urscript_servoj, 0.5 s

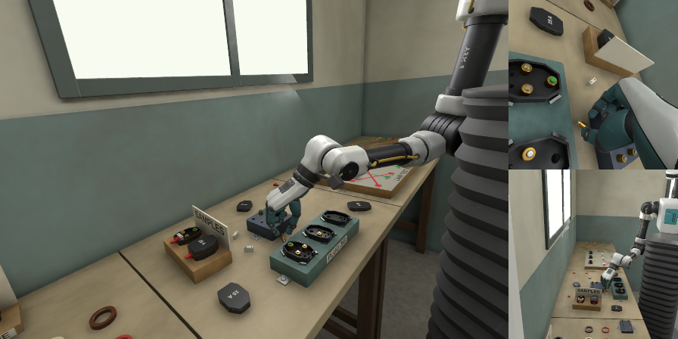R joints -2 6 93 -5 -53 9, 443 -301 32, 2 -11 -99, 99 -12 4, 7, tips 15 31 124, 16 62 125, 6 44 74, -10 40 66, -21 39 59. Torso joints 455. Base. Camera 639 215 375, -25 -92 -30, -95 28 -9
servoj([-0.0315, 0.1114, 1.6174, -0.0929, -0.9235, 0.1601])
rq_move(236)
set_thumb([0.015, 0.031, 0.124])
set_index([0.016, 0.062, 0.125])
set_middle([0.006, 0.044, 0.074])
set_ring([-0.010, 0.040, 0.066])
set_little([-0.021, 0.039, 0.059])
set_torso([0.455])
set_base([0.000, 0.000, 0.0000])

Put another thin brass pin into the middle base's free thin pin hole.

servoj([-0.0286, 0.1035, 1.5513, -0.1081, -0.8610, 0.1679])
rq_move(234)
set_thumb([0.015, 0.030, 0.124])
set_index([0.015, 0.063, 0.126])
set_little([-0.021, 0.039, 0.060])
set_base([0.000, 0.000, 0.0001])
